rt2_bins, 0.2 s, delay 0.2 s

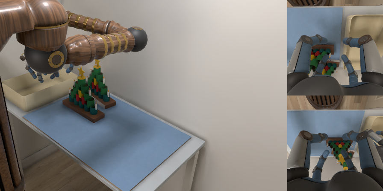R 393 161 372, 0 0 -100, 71 70 0, 71, tips 0 -46 179, 45 0 179, 0 45 179, -45 0 179. L 428 370 247, 0 0 -100, -70 71 0, 74, tips 0 47 179, 48 0 178, 0 -47 179, -48 0 179. Base. Camera -380 -985 1021, 69 52 -50, 63 -77 7

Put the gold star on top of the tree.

0 128 128 127 128 128 128 157 128 128 128 128 128 128 128 128 128 128 128 128 128 128 128 128 128 128 158 128 128 128 128 128 128 128 128 128 128 128 128 128 128 128
